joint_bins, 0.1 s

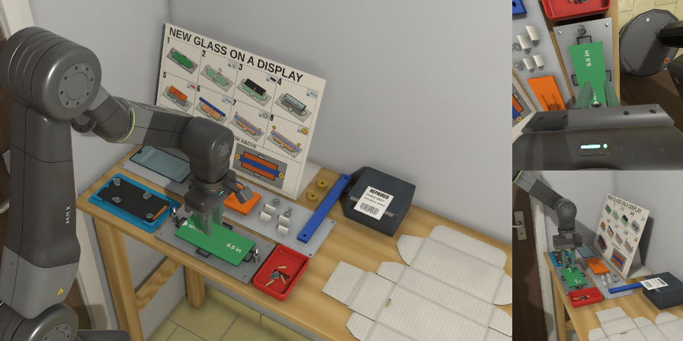R joints 35 28 101 0 51 -90, 353 -287 80, -1 0 -100, -82 58 0, 24. Torso joints 441. Camera -493 -339 1051, 72 -3 -69, -2 -100 2

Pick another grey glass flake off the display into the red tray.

119 128 128 130 130 149 57 128
